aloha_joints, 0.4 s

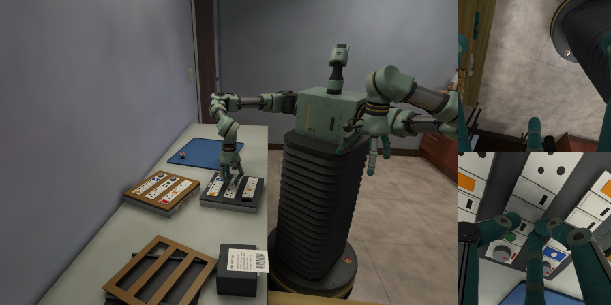R joints 95 37 -100 100 -118 99 -88, 511 -184 78, 0 0 -100, 50 -87 0, 14, tips 0 -26 147, 8 4 148, -8 5 148. L joints 117 58 -82 121 -113 138 -74, 359 280 294, -1 0 -100, 0 -100 0, 142, tips 0 82 147, 71 -41 147, -71 -41 147. Torso joints 325. Base. Camera 1161 496 658, -62 -65 -43, -72 70 -1
[2.044, 1.013, -1.433, 2.108, -1.980, 2.413, -1.295, 1.00, 0.000, 0.082, 0.147, 0.071, -0.041, 0.147, -0.071, -0.041, 0.147, 1.663, 0.651, -1.748, 1.742, -2.054, 1.727, -1.539, 0.10, 0.000, -0.026, 0.147, 0.008, 0.004, 0.148, -0.008, 0.005, 0.148, 0.325, 0.000, 0.000, 0.000]

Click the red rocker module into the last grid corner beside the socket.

[2.043, 1.015, -1.432, 2.111, -1.979, 2.413, -1.293, 1.00, 0.000, 0.082, 0.147, 0.071, -0.041, 0.147, -0.071, -0.041, 0.147, 1.726, 0.907, -1.769, 1.802, -2.050, 1.770, -1.530, 0.08, 0.000, -0.025, 0.146, 0.007, 0.005, 0.146, -0.007, 0.005, 0.147, 0.325, 0.000, 0.000, 0.000]
